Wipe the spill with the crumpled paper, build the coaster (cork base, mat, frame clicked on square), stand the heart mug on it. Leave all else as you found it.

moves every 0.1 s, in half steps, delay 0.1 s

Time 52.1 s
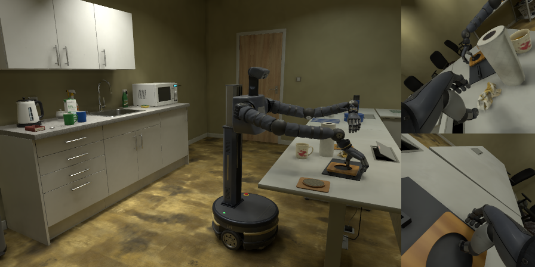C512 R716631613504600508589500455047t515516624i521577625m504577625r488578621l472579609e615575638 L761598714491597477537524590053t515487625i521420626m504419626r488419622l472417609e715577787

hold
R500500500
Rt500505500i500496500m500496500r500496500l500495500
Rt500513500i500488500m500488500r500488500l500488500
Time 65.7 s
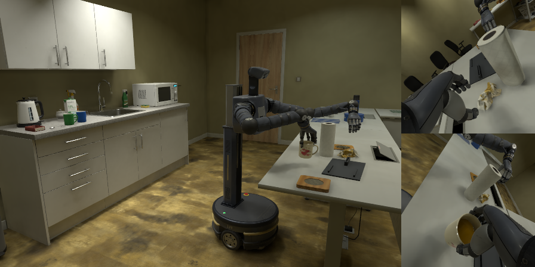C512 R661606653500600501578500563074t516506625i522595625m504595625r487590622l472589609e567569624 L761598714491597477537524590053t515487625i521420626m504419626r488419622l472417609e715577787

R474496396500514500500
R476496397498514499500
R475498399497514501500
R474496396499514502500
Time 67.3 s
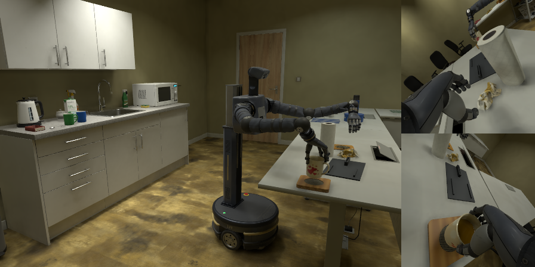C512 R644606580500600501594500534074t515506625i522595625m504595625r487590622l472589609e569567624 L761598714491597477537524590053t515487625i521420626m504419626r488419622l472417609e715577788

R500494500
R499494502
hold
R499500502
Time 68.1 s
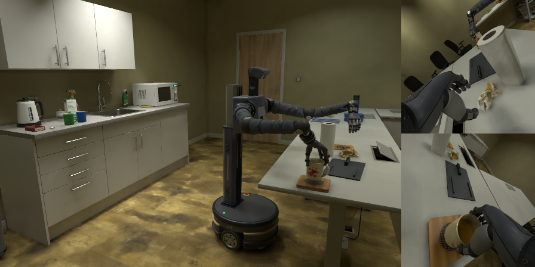C512 R645612580500600500594500534074t515506625i522595625m504595625r487590622l472589609e568569624 L761598714491597477537524590053t515487625i521420626m504419626r488419622l472417609e715577787

R499522502
R499510502
Rt500536494r501495500
hold
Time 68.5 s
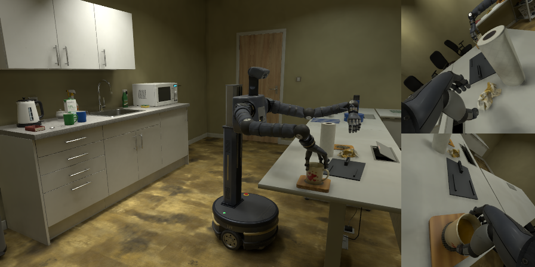C512 R645614580500600500594500534074t515506625i522595625m504595625r487589622l472589609e568570624 L761598714491597477537524590053t515487625i521420626m504419626r488419622l472417609e715577787

hold
R500500500t500519499i499489501m500493500r500498500l500501500 Lt500508500i500492500m500493500r500492500l500492500
Rt501500500i500501500m500500501r500501500l500501500 Lt500516500i500484500m500484500r500484500l500486497
Rt500499500i500502500m500502500r500502500 Lt500523499i500478500m500477500r500481500l500482494
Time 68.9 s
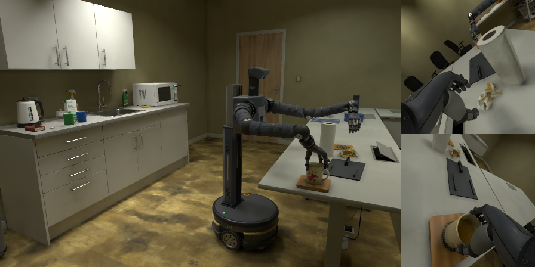C512 R645615580500600500594500534076t515505625i522595625m504595625r487589622l472590609e568570624 L761598714491597477537524590066t515494625i521412626m504413626r487412622l472409609e715577787

Rt500498500i500503500m500503500r500504500l500502499 Lt500519498i500483498m500481499r500482499l501489495
Rt500497500i500503500m500504500r500505500l500504499 Li500490498
Rt500489499i500505500m500507500r500508500l500509497 Ll499495497
Rt500483498i499505500m500508500r500511500l500512495 Li500498500r500498500
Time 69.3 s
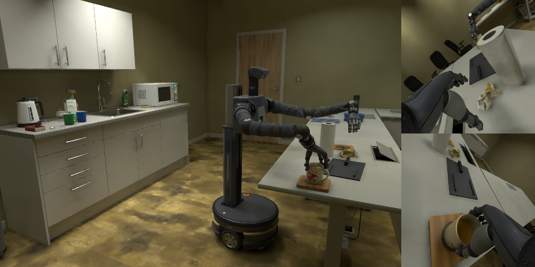C512 R645615580500600500594500534086t516500625i522601625m504600625r487595622l472593608e568570624 L761598714491597477537524590096t515512623i521395624m504394625r487394621l473398604e715577787

Rt500486498i499507498l500509496
Rt500493499r500508500l499508496
hold
hold
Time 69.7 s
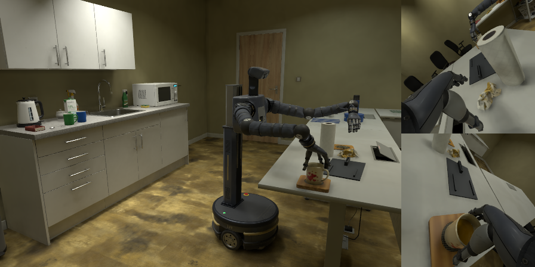C512 R645615580500600500594500534096t516487623i521607624m504606625r487606622l472604603e568570624 L761598714491597477537524590096t515512623i521394624m504394625r487393622l472398604e715578787

hold
R499494502i499502499
R498482499t499501500
R498464499i500501500
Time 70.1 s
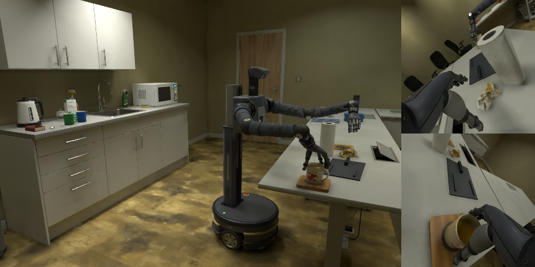C512 R645613580500600500594500534096t515487623i520606624m504606625r487607622l472604602e568570624 L761598714491597477537524590096t515512623i521394624m504394625r487393622l472398604e715578787

R497448501i501500500e499476497
R487440502e487472500
R468442502
R446452503
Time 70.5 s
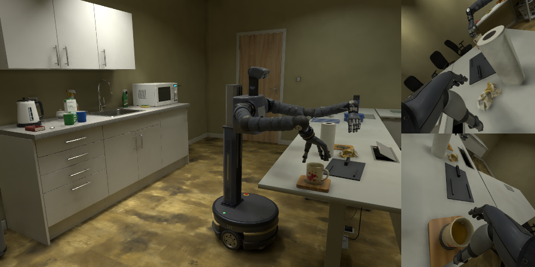C512 R641601580500600500594500534096t515488623i521606624m504606625r487607622l472604602e565565624 L761598714491597477537524590096t515512623i521394624m504394625r487393622l472398604e715577787

R429464504
R425472504
R427474505
R439478505
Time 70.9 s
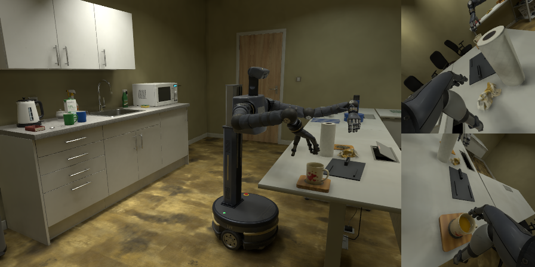C512 R626594581500600499594500533096t515488623i521606624m504606625r487607622l472604602e552563626 L761598714491597477537524590096t515512623i521394624m504394625r487393622l472398604e715577787

R459486503
R478492501
hold
hold
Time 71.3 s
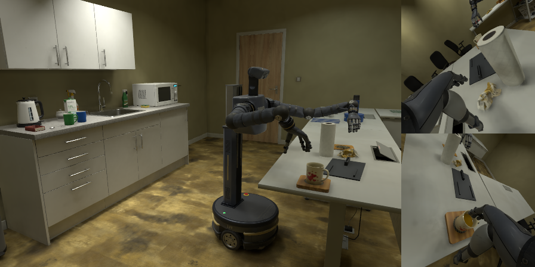C512 R620592581500600500594500534096t515488623i521606624m504606625r487607622l472604602e548562627 L761598714491597477537524590096t515512623i521394624m504394625r487393622l472398604e715577787

R500500500
hold
hold
hold
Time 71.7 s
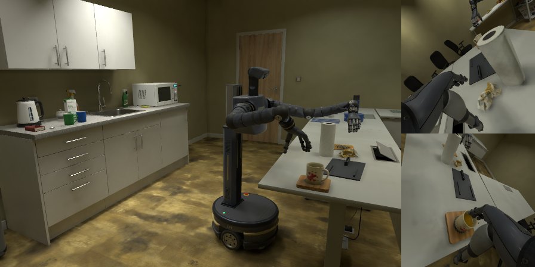C512 R620592581500600500594500534096t515488623i521606624m504606625r487607622l472604602e548562627 L761598714491597477537524590096t515512623i521394624m504394625r487393622l472398604e715577787

hold
hold
hold
hold
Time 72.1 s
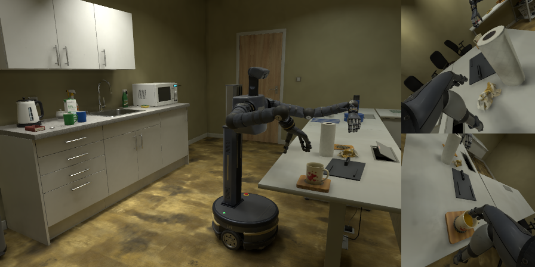C512 R620592581500600500594500534096t515488623i521606624m504606625r487607622l472604602e548562627 L761598714491597477537524590096t515512623i521394624m504394625r487393622l472398604e715577787

hold
hold
hold
hold
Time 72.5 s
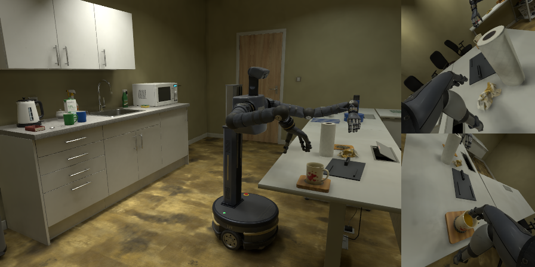C512 R620592581500600500594500534096t515488623i521606624m504606625r487607622l472604602e548562627 L761598714491597477537524590096t515512623i521394624m504394625r487393622l472398604e715577787

hold
hold
hold
hold
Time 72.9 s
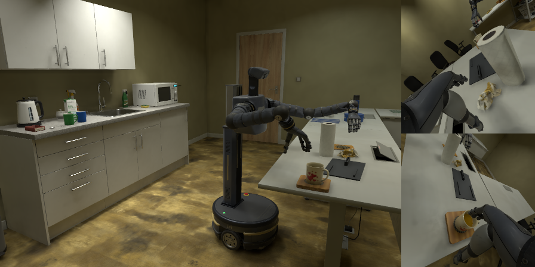C512 R620592581500600500594500534096t515488623i521606624m504606625r487607622l472604602e548562627 L761598714491597477537524590096t515512623i521394624m504394625r487393622l472398604e715577787

hold
hold
hold
hold
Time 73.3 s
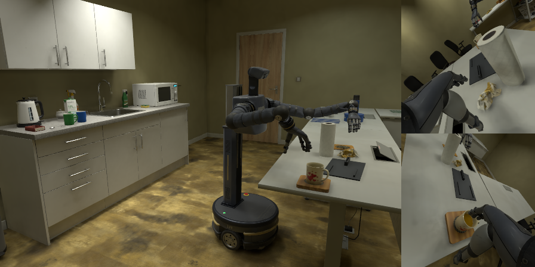C512 R620592581500600500594500534096t515488623i521606624m504606625r487607622l472604602e548562627 L761598714491597477537524590096t515512623i521394624m504394625r487393622l472398604e715577787

hold
hold
hold
hold
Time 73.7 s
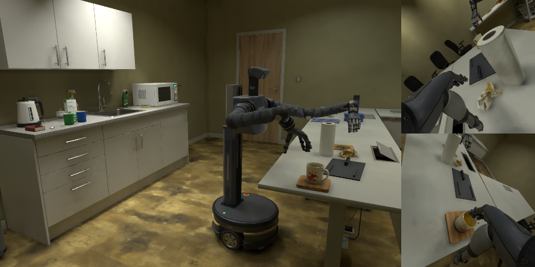C512 R620592581500600500594500534096t515488623i521606624m504606625r487607622l472604602e548562627 L761598714491597477537524590096t515512623i521394624m504394625r487393622l472398604e715577787

hold
hold
hold
hold
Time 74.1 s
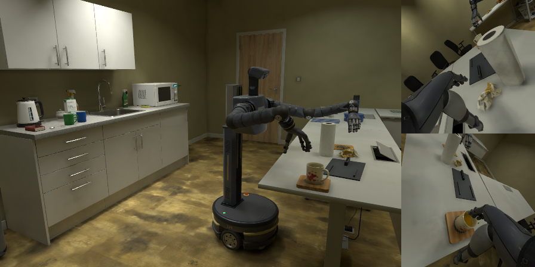C512 R620592581500600500594500534096t515488623i521606624m504606625r487607622l472604602e548562627 L761598714491597477537524590096t515512623i521394624m504394625r487393622l472398604e715577787

hold
hold
hold
hold
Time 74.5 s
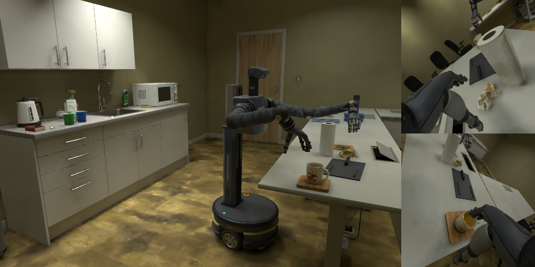C512 R620592581500600500594500534096t515488623i521606624m504606625r487607622l472604602e548562627 L761598714491597477537524590096t515512623i521394624m504394625r487393622l472398604e715577787

hold
hold
hold
hold
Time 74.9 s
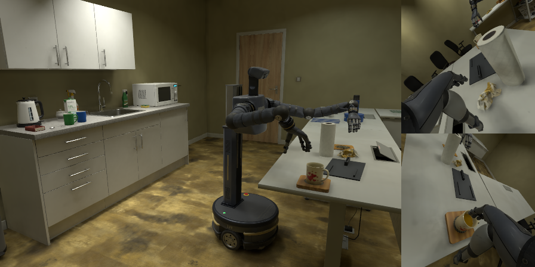C512 R620592581500600500594500534096t515488623i521606624m504606625r487607622l472604602e548562627 L761598714491597477537524590096t515512623i521394624m504394625r487393622l472398604e715577787

hold
hold
hold
hold
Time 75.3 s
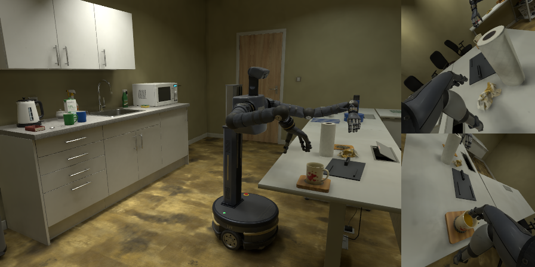C512 R620592581500600500594500534096t515488623i521606624m504606625r487607622l472604602e548562627 L761598714491597477537524590096t515512623i521394624m504394625r487393622l472398604e715577787

hold
hold
hold
hold
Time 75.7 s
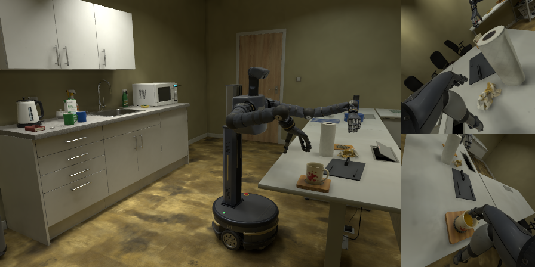C512 R620592581500600500594500534096t515488623i521606624m504606625r487607622l472604602e548562627 L761598714491597477537524590096t515512623i521394624m504394625r487393622l472398604e715577787

hold
hold
hold
hold
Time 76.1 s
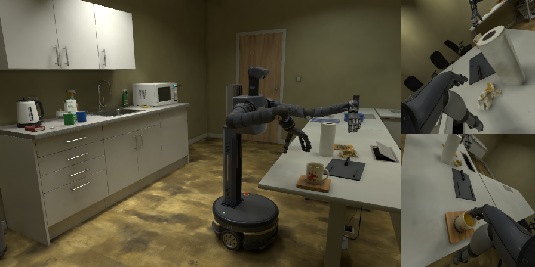C512 R620592581500600500594500534096t515488623i521606624m504606625r487607622l472604602e548562627 L761598714491597477537524590096t515512623i521394624m504394625r487393622l472398604e715577787

hold
hold
hold
hold
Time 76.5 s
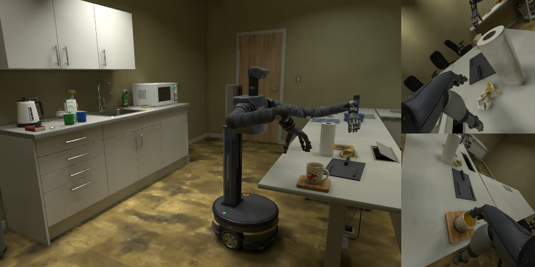C512 R620592581500600500594500534096t515488623i521606624m504606625r487607622l472604602e548562627 L761598714491597477537524590096t515512623i521394624m504394625r487393622l472398604e715577787

hold
hold
hold
hold
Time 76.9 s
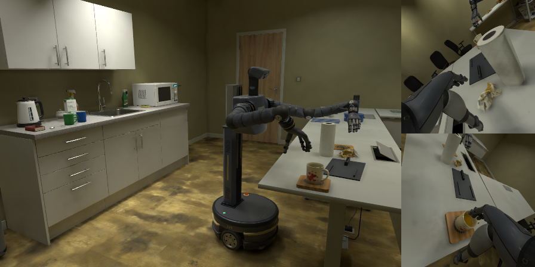C512 R620592581500600500594500534096t515488623i521606624m504606625r487607622l472604602e548562627 L761598714491597477537524590096t515512623i521394624m504394625r487393622l472398604e715577787

hold
hold
hold
hold
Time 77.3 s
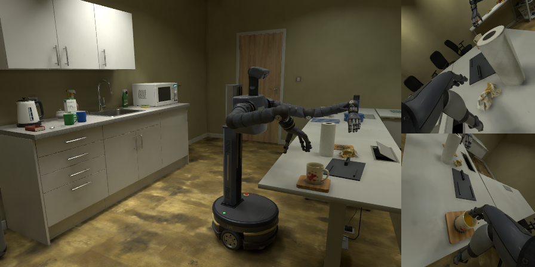C512 R620592581500600500594500534096t515488623i521606624m504606625r487607622l472604602e548562627 L761598714491597477537524590096t515512623i521394624m504394625r487393622l472398604e715577787

hold
hold
hold
hold
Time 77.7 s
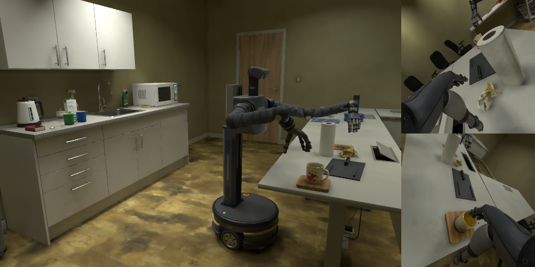C512 R620592581500600500594500534096t515488623i521606624m504606625r487607622l472604602e548562627 L761598714491597477537524590096t515512623i521394624m504394625r487393622l472398604e715577787

hold
hold
hold
hold
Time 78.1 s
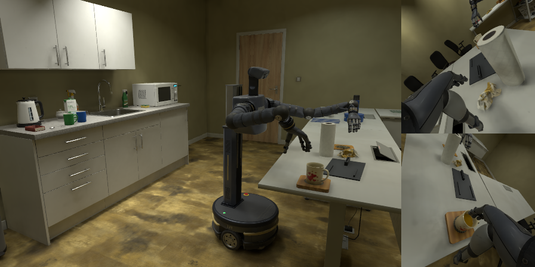C512 R620592581500600500594500534096t515488623i521606624m504606625r487607622l472604602e548562627 L761598714491597477537524590096t515512623i521394624m504394625r487393622l472398604e715577787

hold
hold
hold
hold
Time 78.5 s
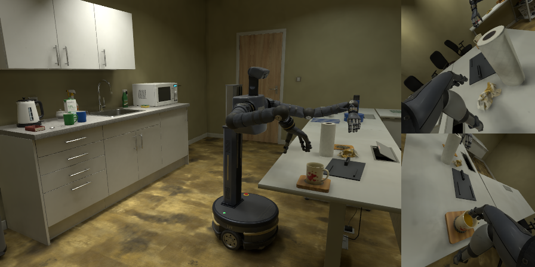C512 R620592581500600500594500534096t515488623i521606624m504606625r487607622l472604602e548562627 L761598714491597477537524590096t515512623i521394624m504394625r487393622l472398604e715577787

hold
hold
hold
hold
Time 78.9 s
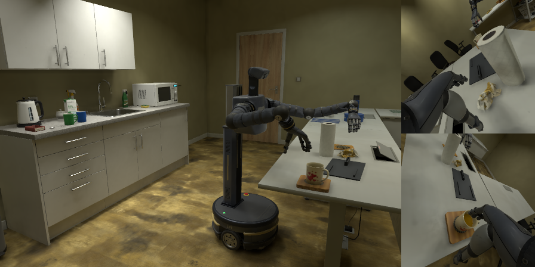C512 R620592581500600500594500534096t515488623i521606624m504606625r487607622l472604602e548562627 L761598714491597477537524590096t515512623i521394624m504394625r487393622l472398604e715577787

hold
hold
hold
hold
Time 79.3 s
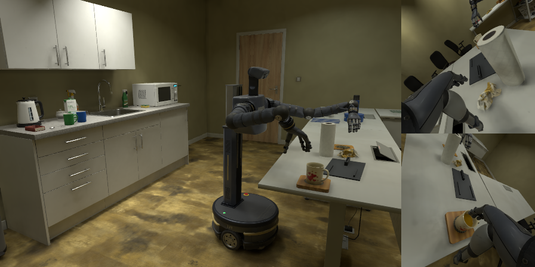C512 R620592581500600500594500534096t515488623i521606624m504606625r487607622l472604602e548562627 L761598714491597477537524590096t515512623i521394624m504394625r487393622l472398604e715577787

hold
hold
hold
hold
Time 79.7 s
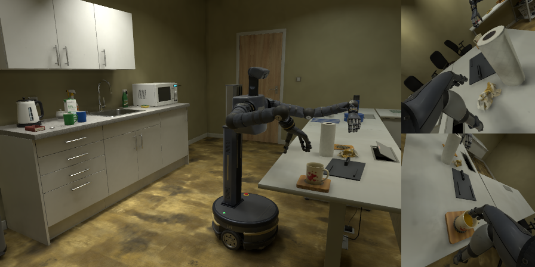C512 R620592581500600500594500534096t515488623i521606624m504606625r487607622l472604602e548562627 L761598714491597477537524590096t515512623i521394624m504394625r487393622l472398604e715577787

hold
hold
hold
hold
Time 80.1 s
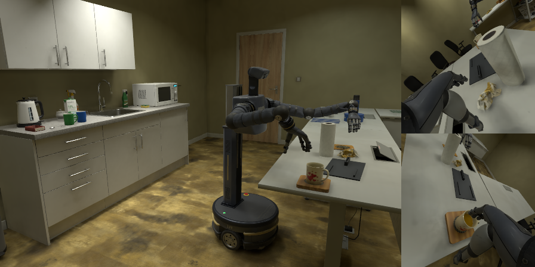C512 R620592581500600500594500534096t515488623i521606624m504606625r487607622l472604602e548562627 L761598714491597477537524590096t515512623i521394624m504394625r487393622l472398604e715577787

hold
hold
hold
hold
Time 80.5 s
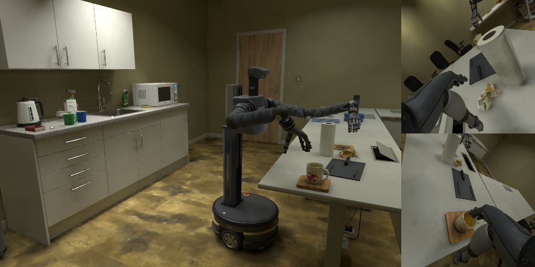C512 R620592581500600500594500534096t515488623i521606624m504606625r487607622l472604602e548562627 L761598714491597477537524590096t515512623i521394624m504394625r487393622l472398604e715577787

hold
hold
hold
hold
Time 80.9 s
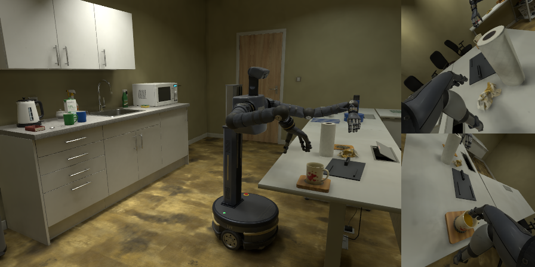C512 R620592581500600500594500534096t515488623i521606624m504606625r487607622l472604602e548562627 L761598714491597477537524590096t515512623i521394624m504394625r487393622l472398604e715577787

hold
hold
hold
hold
